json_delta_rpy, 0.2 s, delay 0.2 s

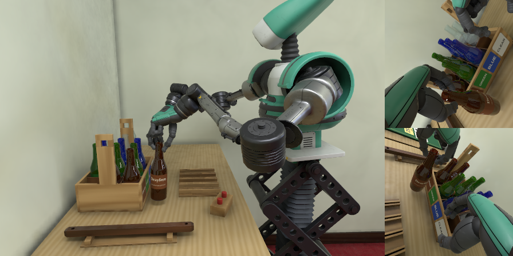R 500 -87 974, 0 0 -100, 67 74 0, 42, tips 15 18 124, 24 75 125, 6 75 125, -10 40 66, -22 39 59. L 504 100 990, 23 23 -94, -90 42 -12, 20, tips 15 -28 124, 25 -64 125, 7 -63 125, -10 -43 56, -22 -42 51. Base. Camera 403 932 1238, -1 -98 -21, -100 2 -1

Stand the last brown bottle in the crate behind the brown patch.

{"right": {"grip": 0.43}, "left": {"grip": 0.06}, "base": {"forward": -13.1, "left": -12.7, "turn_left": -5.1}}
